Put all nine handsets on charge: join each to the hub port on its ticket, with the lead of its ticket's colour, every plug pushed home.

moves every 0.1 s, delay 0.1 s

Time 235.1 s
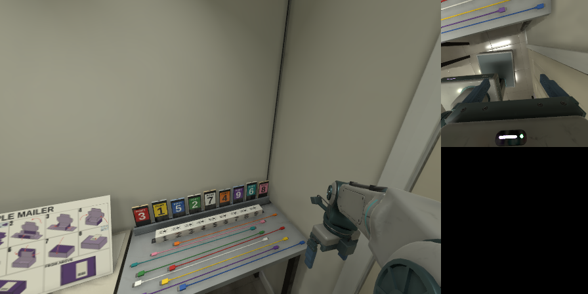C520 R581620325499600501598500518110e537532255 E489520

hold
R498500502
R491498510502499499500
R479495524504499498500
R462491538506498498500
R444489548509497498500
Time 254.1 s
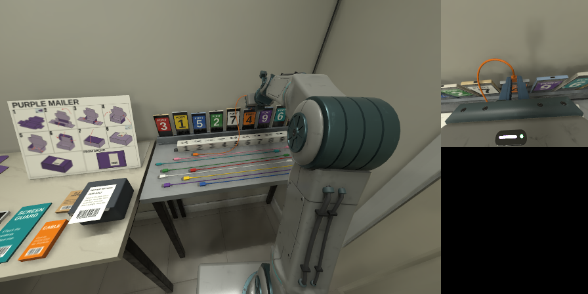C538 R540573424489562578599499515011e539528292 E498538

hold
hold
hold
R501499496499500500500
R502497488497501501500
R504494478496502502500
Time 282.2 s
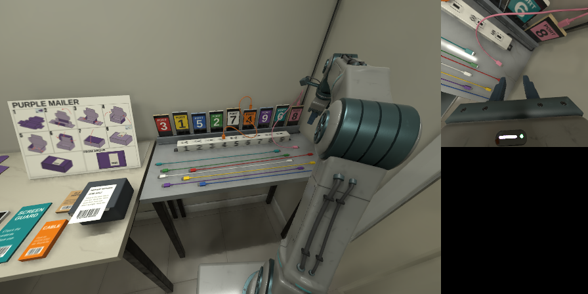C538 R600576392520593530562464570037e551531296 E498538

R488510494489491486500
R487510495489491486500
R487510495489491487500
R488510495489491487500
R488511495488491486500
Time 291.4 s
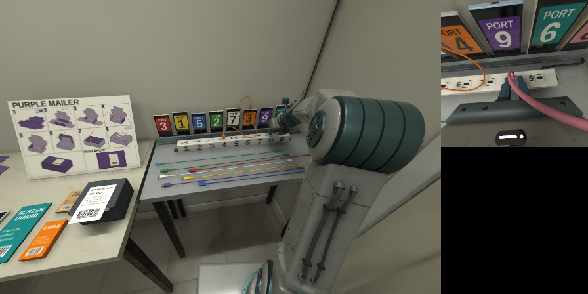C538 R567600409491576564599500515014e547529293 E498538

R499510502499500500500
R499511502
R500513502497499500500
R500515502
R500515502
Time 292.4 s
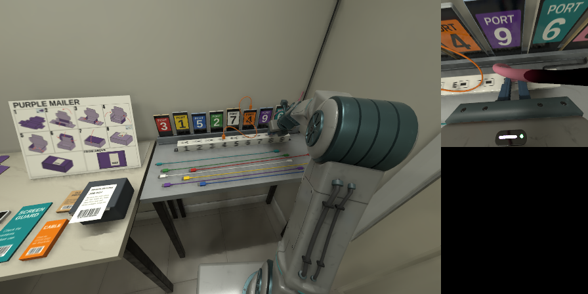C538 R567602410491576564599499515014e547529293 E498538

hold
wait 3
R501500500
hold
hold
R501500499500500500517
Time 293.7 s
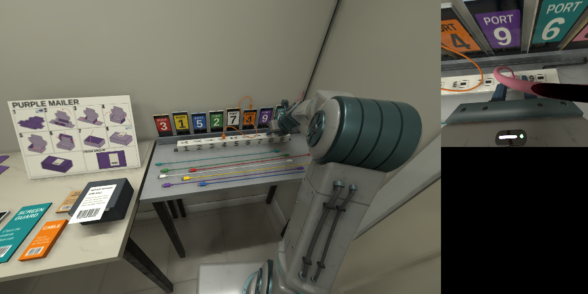C538 R567602410490576564599499516031e548529293 E498538

R500498496
R501495489499501501500
R503490480497503502500
R505486473494506504500
R505483471492509505500
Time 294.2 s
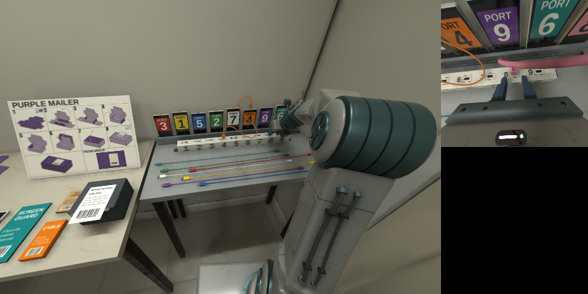C538 R568598403491578562599503511031e546527288 E498538

R505482471490511507500
R501484474488512508500
R495486477488512509500
R483488480488512509500
R473490482488513509500
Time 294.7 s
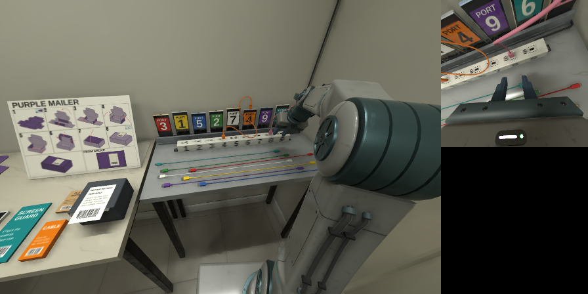C538 R567591390490587548598517489031e543525281 E498538

R463492483487513508503
R456494484487512508500
R450496485488512509500
R447497486488513509500
R445498486488512508500
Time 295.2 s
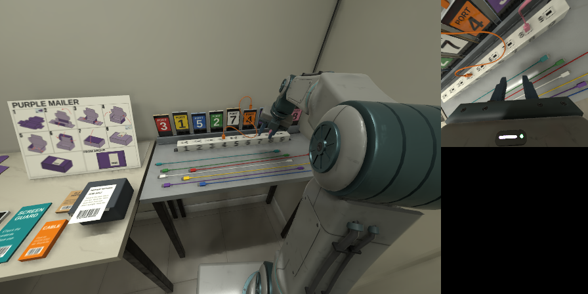C538 R544588382485594531589526463034e539525278 E498538

R444498487489512508500
R444499488490511508500
R444499488490511508500
R443500489489510508500
R443500490490511508500
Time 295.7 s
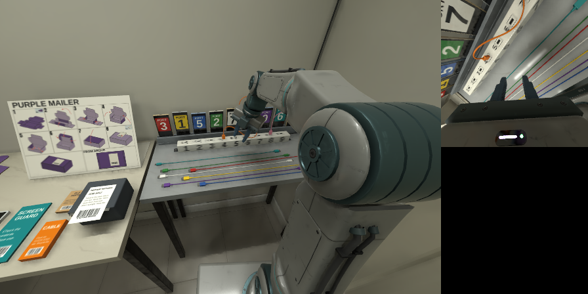C538 R516587376477596517576529441034e536525279 E498538

R443501490490510507500
R443501489490510507500
R443501490490510508500
R443501491490511508500
R444502491490511508500
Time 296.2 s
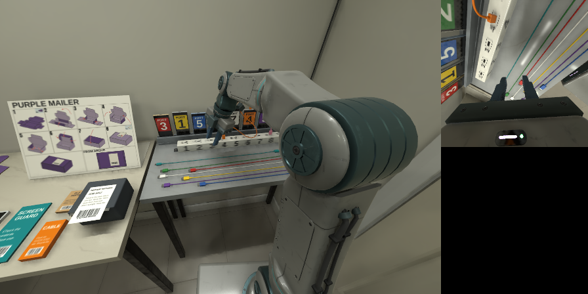C538 R487588371467594506560526424034e532526285 E498538

R443503491490511508500
R443504490490512508500
R443505491489512508500
R445507492489512509500
R448510494488512509500
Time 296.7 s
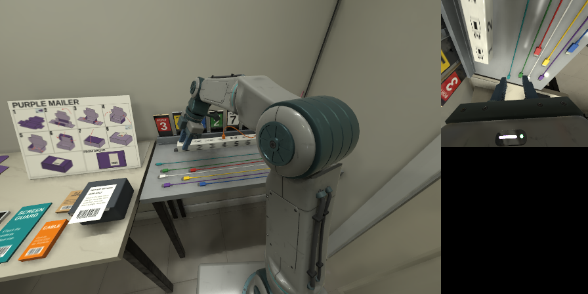C538 R458590367454589497539517410034e526529293 E498538

R457514496488513509500
R469520501489513509500
R480526503490511508500
R485530504492509507500
R488528503494506505500
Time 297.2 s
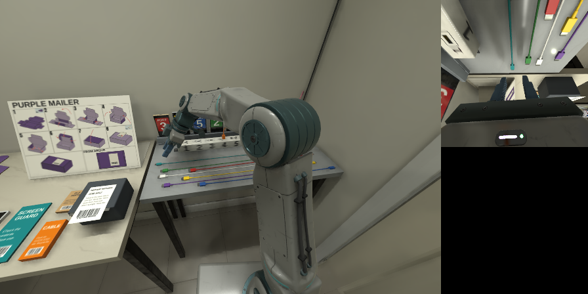C538 R442601367441580491519503402034e522533301 E498538

R491523501497504503500
R494515500
R497506499
R499501500
R500500500
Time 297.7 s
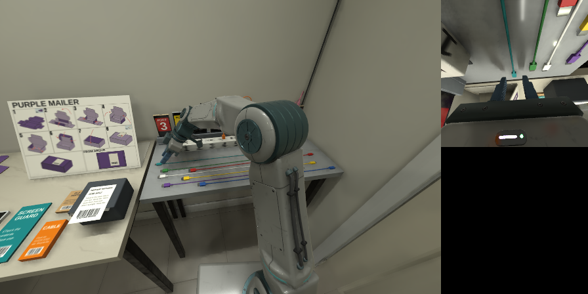C538 R439608367439579491515501401034e521534304 E498538

hold
R500500500500500500485
R496502500500501500500
R491505499500502500500
R488507498500502499500
R489507498500502499500
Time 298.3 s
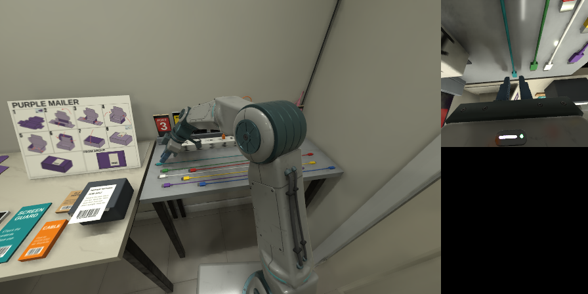C538 R437609367439579492514501401019e520535305 E498538

R491507499
R495507499
R497507500
R499505500
R500504500
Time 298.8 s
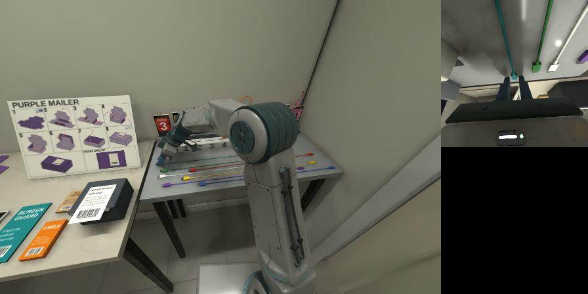C538 R434613367439579493512501401019e518536306 E498538

hold
R500501500
hold
R500500500500500500481
hold
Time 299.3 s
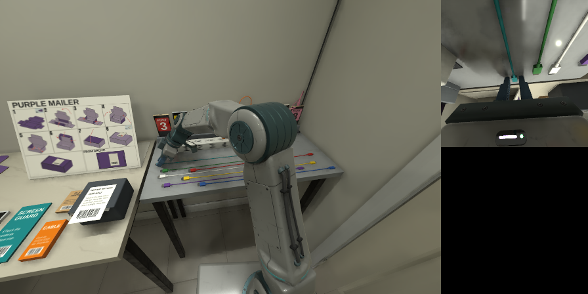C538 R434614367439579493512501401011e518536306 E498538

hold
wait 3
R502492500502499499500
R505483501505497497500
R512475503507494495500
R520472506509492493500
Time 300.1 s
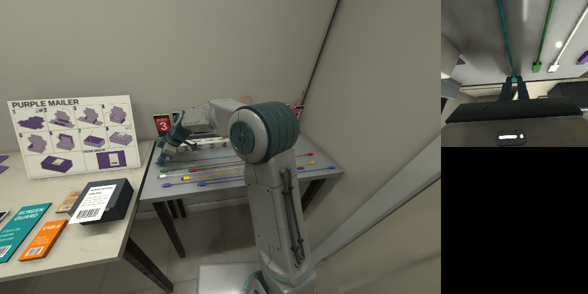C538 R435609367441581495515505401011e519534303 E498538

R530469510510490492500
R538467511512489491500
R544468513513489490500
R547469513513488490500
R550471514512488490500
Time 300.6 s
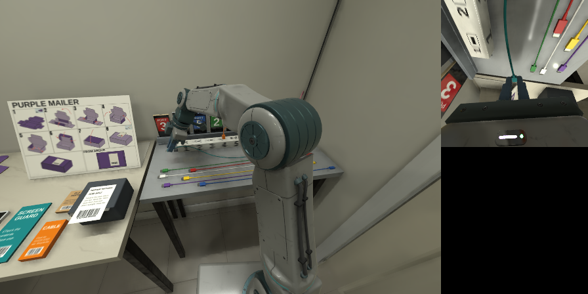C538 R453593372455589503534520408011e524530295 E498538

R551473515512489490500
R552474515512489490500
R552475515513489490500
R553477516512489491500
R553477515512490491500
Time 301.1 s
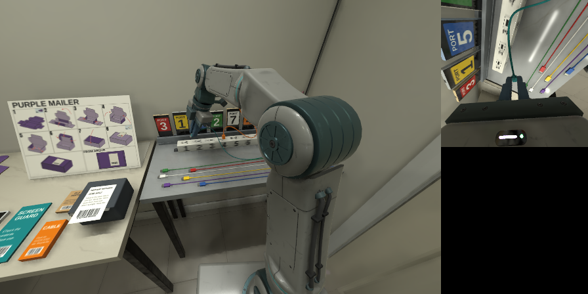C538 R481579380470594516558531425011e530527289 E498538

R553478516512490491500
R553478515512490491500
R554479516511490491500
R554479515511490491500
R554480516512490491500
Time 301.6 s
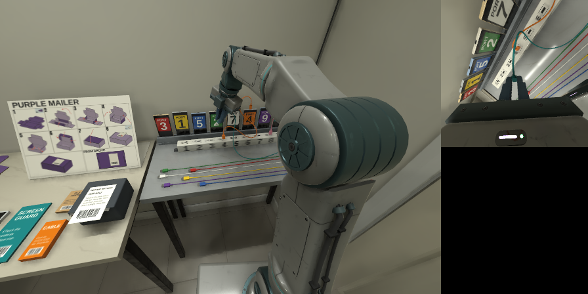C538 R506569386479593529573534441011e534526284 E498538

R554480516512490491500
R554480516512490491500
R554481516512490491500
R554481516512490491500
R554482517511489491500
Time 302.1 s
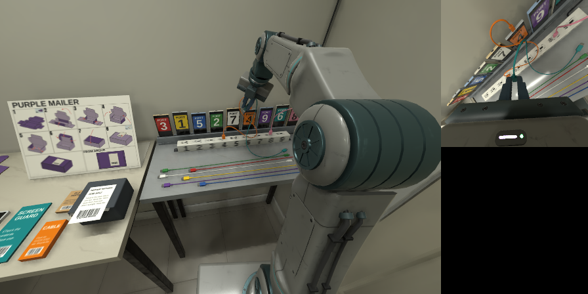C538 R536558395488588547589531465011e538526283 E498538

R554483517512489491500
R555484518512489491500
R555483518513490491500
R554485519513489491500
R554488520513489490500
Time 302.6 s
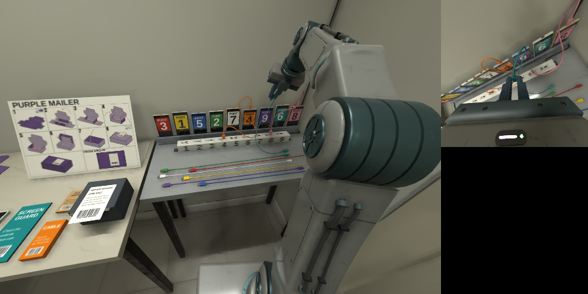C538 R561550403491579560597522486011e543527287 E498538

R553491521513489490500
R548499524513489490500
R541509526513489491500
R523525528511491492500
R506537529508494495500
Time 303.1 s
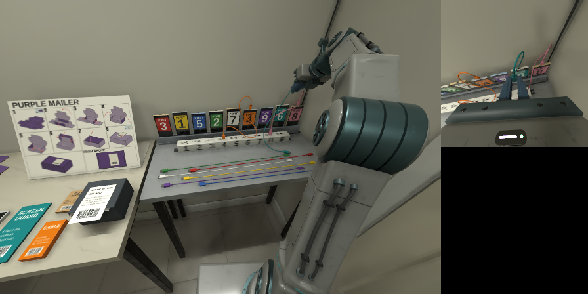C538 R585550414490566574599506509011e552531296 E498538

R494537529505496496500
R494531527503497498500
R495521523502498499500
R497514518
R498506510
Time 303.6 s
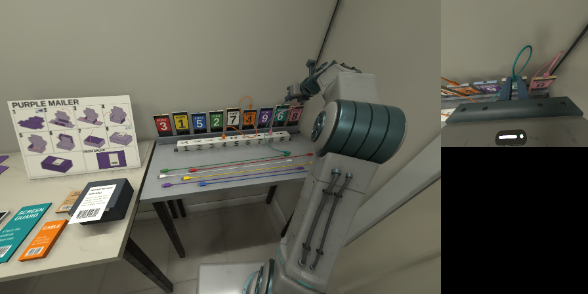C538 R584565428488561578599500515011e555534303 E498538

hold
hold
hold
hold
R499501500
R499502501
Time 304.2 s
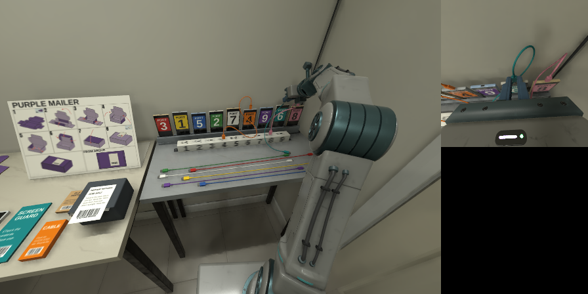C538 R583566430488561578599500515011e555535304 E498538

R499503502500500499500
R499504502
R499505502
R499506501
R499507501
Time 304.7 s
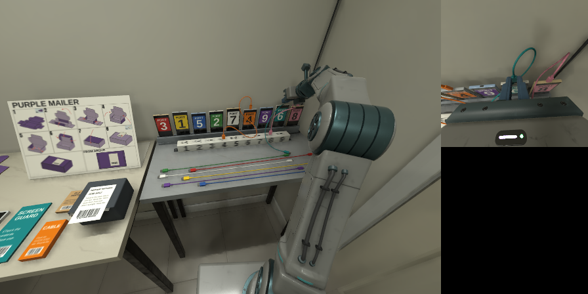C538 R583567430489561579599499515011e555535304 E498538

R499509501
R499511501
R499513501497500500500
R497515502
R497516504496499501500
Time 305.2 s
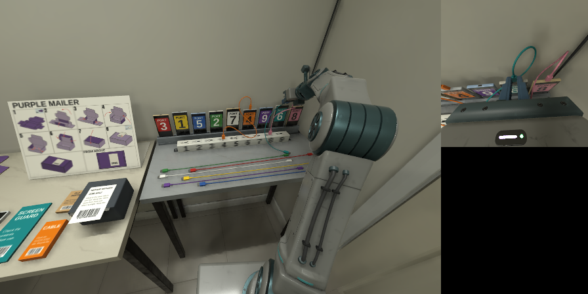C538 R583568431490560579599498514011e555535304 E498538

R497518504
R500501501500500500500
hold
R500499500
hold
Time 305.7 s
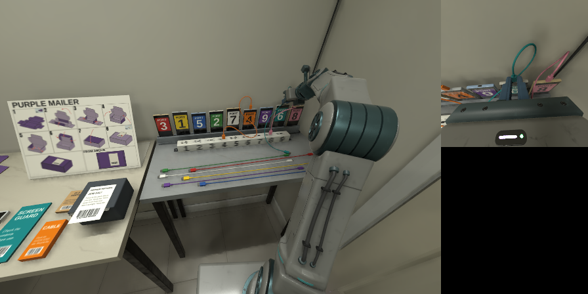C538 R583568430490560579599498514011e555535304 E498538

R501500500
hold
R501499499
hold
R501499498
hold
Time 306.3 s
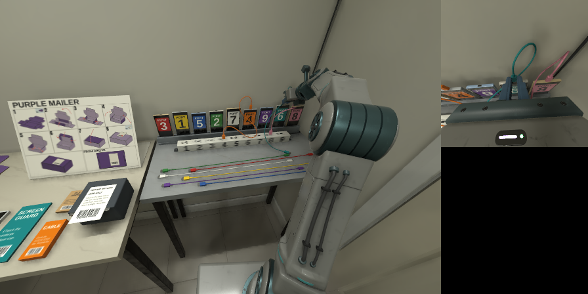C538 R584568430490560579599498514011e555534303 E498538

hold
hold
R499500500
R499499500499500500500
R500498500
R500497501499499501500
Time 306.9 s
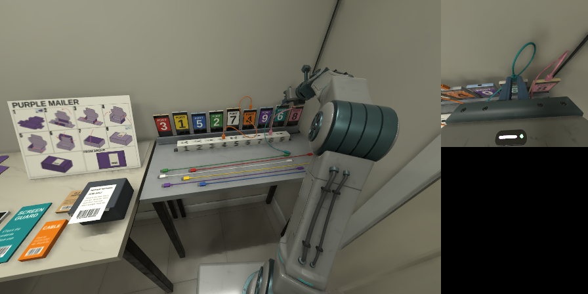C538 R584568430490561579599498514011e555535303 E498538

R500497500499499501500
R500498499
R499499497
R498499496
R498500496
